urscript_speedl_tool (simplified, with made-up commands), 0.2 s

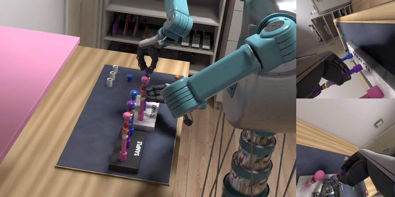R 70 741 1534, 0 100 0, -70 0 71, 17, tips 14 28 124, 21 59 125, 5 60 125. L 80 858 1533, -92 37 11, -12 1 -99, 5, tips 12 -37 123, 18 -57 125, 4 -57 126. Base. Camera 939, 5 49 87, 99 -10 0

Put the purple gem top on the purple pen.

right: speedl(in_tool([-0.001, -0.002, -0.004, -0.02, 0.01, 0.21]), a=5)
right: rq_move(251)
right: set_thumb([0.000, 0.000, 0.000])
right: set_index([0.000, 0.000, 0.000])
right: set_middle([0.000, 0.000, 0.000])
left: speedl(in_tool([0.000, 0.000, 0.000, 0.00, 0.00, 0.00]), a=5)
left: rq_move(255)
left: set_thumb([0.000, 0.000, 0.000])
left: set_index([0.000, 0.000, 0.000])
left: set_middle([0.000, 0.000, 0.000])
set_base([0.000, 0.000, 0.00])
